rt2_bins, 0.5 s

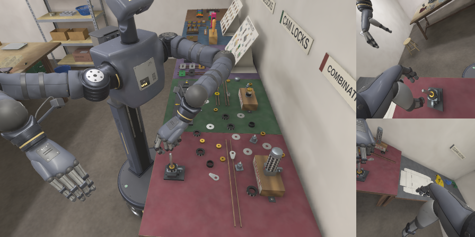R 330 -500 273, 0 0 -100, 100 9 0, 96, tips 15 -12 123, 21 106 124, 4 106 125, -13 107 122, -28 104 102. L 403 -199 171, -1 0 -100, 40 92 0, 49, tips 15 -15 124, 24 -79 126, 6 -78 125, -10 -40 66, -21 -39 60. Camera 759 -568 753, -48 58 -66, 79 60 -5

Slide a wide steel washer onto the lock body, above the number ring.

0 128 128 128 128 128 128 0 128 128 128 128 128 128 128 128 128 128 128 128 128 128 128 128 128 128 128 128 128 67 128 150 127 121 107 126 128 157 91 128 128 128 128 128 128
